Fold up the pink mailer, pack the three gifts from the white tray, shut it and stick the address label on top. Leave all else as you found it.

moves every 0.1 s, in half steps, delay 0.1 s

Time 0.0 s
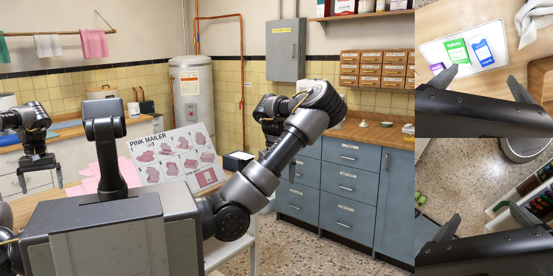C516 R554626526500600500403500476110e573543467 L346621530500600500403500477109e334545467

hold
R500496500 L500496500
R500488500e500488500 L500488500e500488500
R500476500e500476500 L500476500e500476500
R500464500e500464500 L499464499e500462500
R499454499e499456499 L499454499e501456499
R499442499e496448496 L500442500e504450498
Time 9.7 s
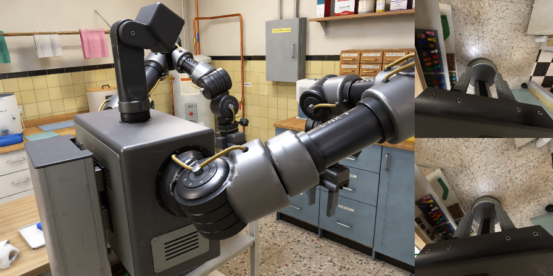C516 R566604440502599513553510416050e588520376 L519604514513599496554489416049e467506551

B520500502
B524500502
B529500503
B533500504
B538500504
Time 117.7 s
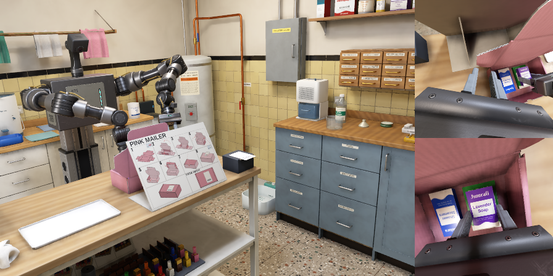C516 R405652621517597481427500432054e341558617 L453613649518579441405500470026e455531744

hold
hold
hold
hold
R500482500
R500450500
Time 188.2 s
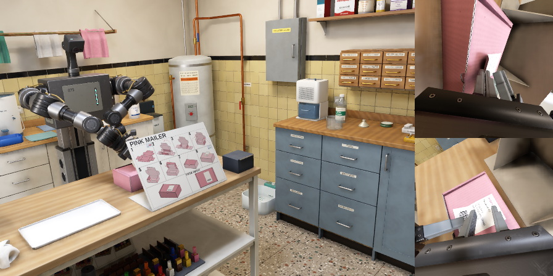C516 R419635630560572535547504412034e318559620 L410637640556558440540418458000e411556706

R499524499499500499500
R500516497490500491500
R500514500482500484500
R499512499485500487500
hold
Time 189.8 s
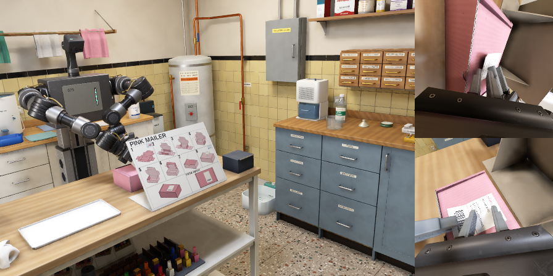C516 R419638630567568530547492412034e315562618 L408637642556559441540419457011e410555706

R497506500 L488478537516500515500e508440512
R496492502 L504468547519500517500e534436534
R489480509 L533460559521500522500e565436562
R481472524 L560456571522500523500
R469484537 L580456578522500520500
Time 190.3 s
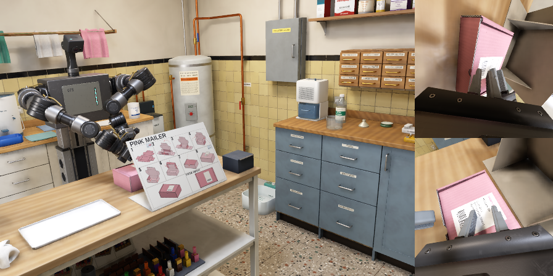C516 R418636630567569529547492412034e315560618 L407630652547572450549431447011e416542711

R468498536 L587460577519500517500
R473514527 L584468568516500515500
R486524512 L573476556510500512500
R496526504 L554484538507500507500e536484565
R500522500 L528492520
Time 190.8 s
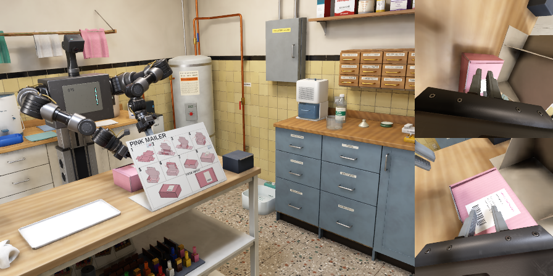C516 R412637637566569529547491412034e310558615 L426621669536585461558447438011e436534737

R500512500
hold
hold
hold
hold
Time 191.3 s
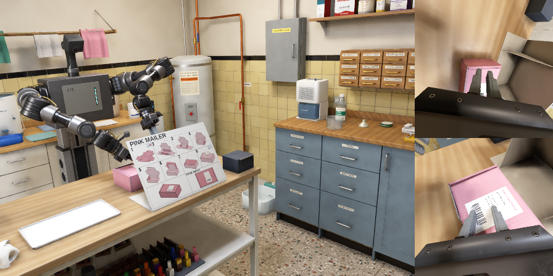C516 R412638637567568530547492412034e310560615 L430620672535586463559449437011e438533740

hold
R499512499
R496494496 L503492506500500500540
R491458492 L508478518500500500540
R472432480 L511468526500500500540
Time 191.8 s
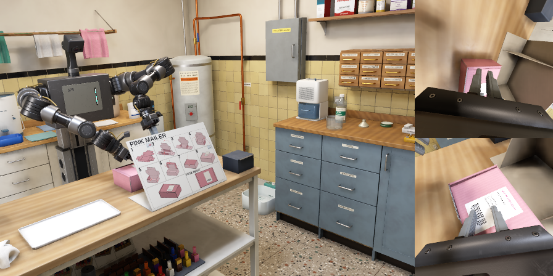C516 R411638637566569529547492412034e309557614 L430619672535586463559449437018e438531742

R443426462 L510468528500500500534
R412442445 L504478520
R403452434
R408462432
R419470440e420470481
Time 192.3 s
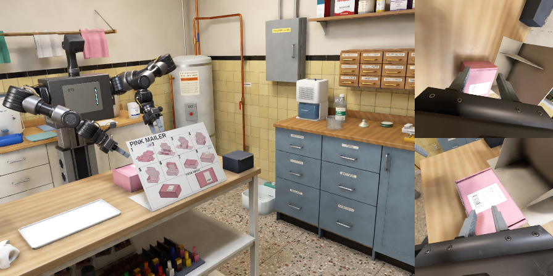C516 R397623627567569529547491412034e293548608 L432614677535586462559448437059e439528747

R440476459
R469486483 L502500504
hold
hold
hold
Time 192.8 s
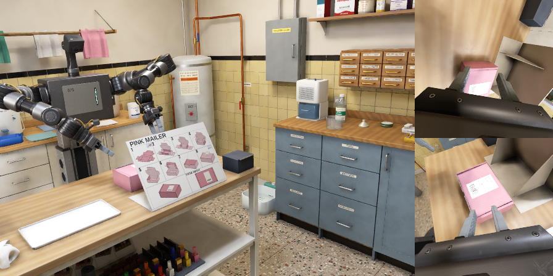C516 R385618619566569529547491412034e281543605 L432614677535586463559449437059e439528747

hold
hold
L499498501
R500500500 L499498501
L499498501
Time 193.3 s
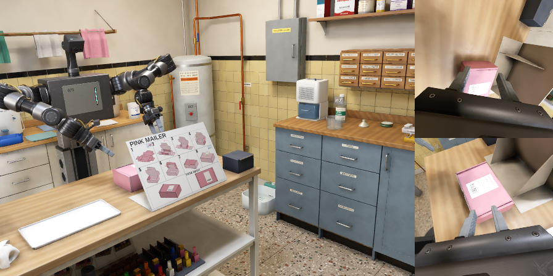C516 R385619619566569529547492412034e281543605 L432614677535586463559449437059e439528747

hold
hold
hold
hold
hold
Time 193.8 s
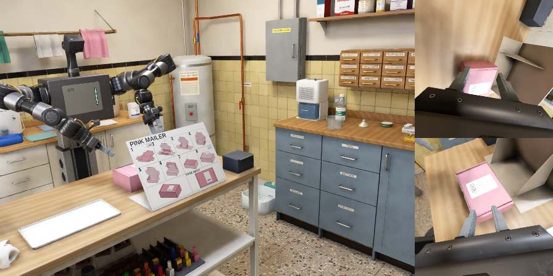C516 R385619618566569529547492412034e281543605 L432614677535586463559449437059e439528747

hold
hold
hold
hold
hold
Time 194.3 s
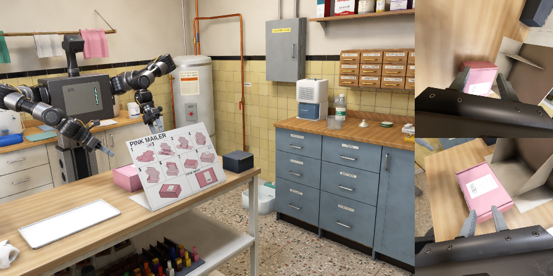C516 R385619618566569529547492412034e281543605 L432614677535586463559449437059e439528747

done
